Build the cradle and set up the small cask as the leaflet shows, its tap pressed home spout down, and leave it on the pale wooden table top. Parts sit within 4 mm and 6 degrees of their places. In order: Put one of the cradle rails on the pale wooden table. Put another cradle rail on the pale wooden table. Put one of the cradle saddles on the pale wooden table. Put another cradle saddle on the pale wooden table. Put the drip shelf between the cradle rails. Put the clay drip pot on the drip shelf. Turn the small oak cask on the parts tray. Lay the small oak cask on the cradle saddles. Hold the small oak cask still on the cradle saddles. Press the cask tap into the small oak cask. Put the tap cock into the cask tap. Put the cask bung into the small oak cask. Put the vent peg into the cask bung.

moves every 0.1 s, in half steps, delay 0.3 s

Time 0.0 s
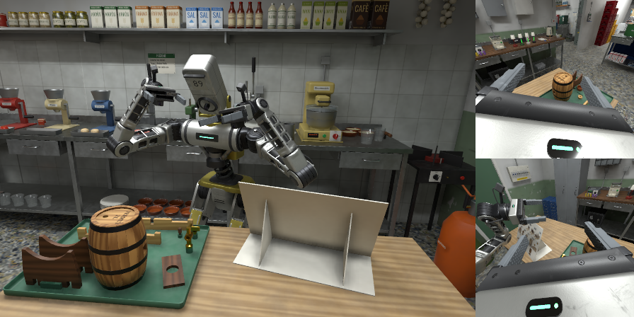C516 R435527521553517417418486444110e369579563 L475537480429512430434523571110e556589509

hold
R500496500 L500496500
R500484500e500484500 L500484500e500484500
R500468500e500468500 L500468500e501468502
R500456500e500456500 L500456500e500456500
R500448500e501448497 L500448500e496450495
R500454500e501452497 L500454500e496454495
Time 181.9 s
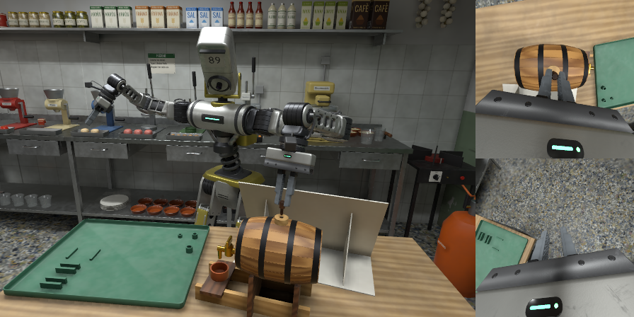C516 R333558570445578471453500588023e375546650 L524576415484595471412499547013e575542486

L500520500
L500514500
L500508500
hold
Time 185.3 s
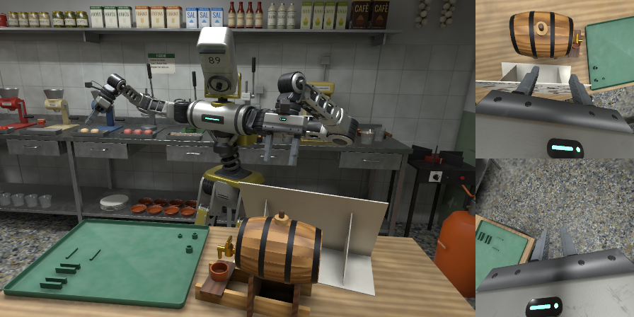C516 R333558570445578471453500588023e375546650 L525559444485595471412500547060e584545495

hold
hold
hold
hold
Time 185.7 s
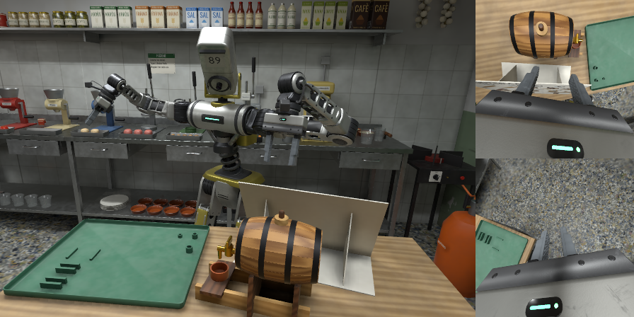C516 R333558570445578471453500588023e375546650 L525559444485595471412500547060e584545495

done
